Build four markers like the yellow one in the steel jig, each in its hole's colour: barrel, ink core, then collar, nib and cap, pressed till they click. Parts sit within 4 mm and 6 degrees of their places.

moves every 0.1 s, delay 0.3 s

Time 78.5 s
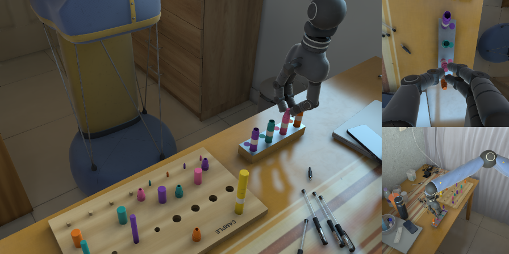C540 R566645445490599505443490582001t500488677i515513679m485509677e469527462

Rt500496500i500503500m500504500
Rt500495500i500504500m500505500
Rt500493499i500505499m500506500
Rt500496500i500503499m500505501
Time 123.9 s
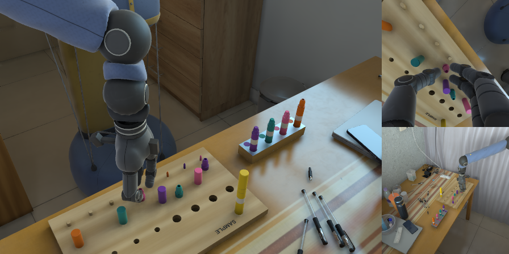C540 R473659386500600506518494598018t500479676i515519678m485520678e375536419

R500499502t500504500i500495500m500495500
Rt500504500i500495500m500495500
Rt500504500i500495500m500495500
Rt500504500i500495500m500495500
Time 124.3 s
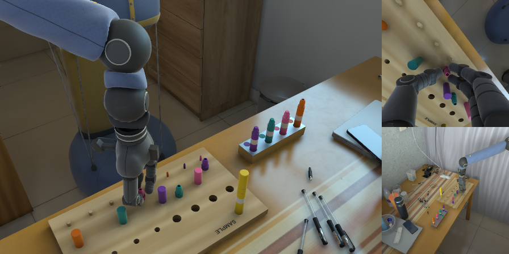C540 R473662386500600506518494598011t500482676i515515678m485516678e376538418

R501498501t500499500i500499500m500499500
R501494501t500503499i500497499m500498499
R501489502t500505498i500496498m500497498
R505478504500499500500e504489503
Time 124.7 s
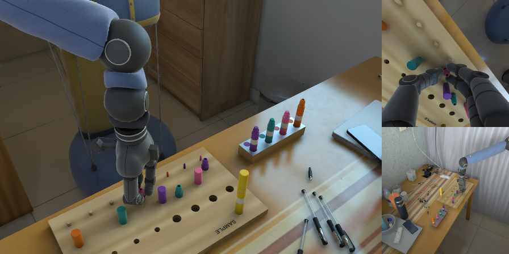C540 R473662386500600506518494598003t500486677i515511679m485511679e376538418

R511467508500498500500t500505498i500496498m500496498e509483505
R523462515499496500500m500496499e518481506
R533465522500494500500e528483507
R541471526500491501500
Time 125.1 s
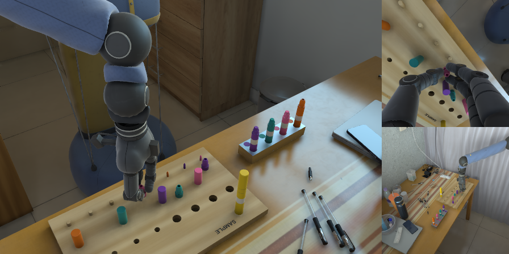C540 R474657387500600506517494598002t500486677i515510678m485510678e376535419

R545476527500489501500
R547480529500488500500
R547484529500487500500e543491511
R547486530500485500500e546491513
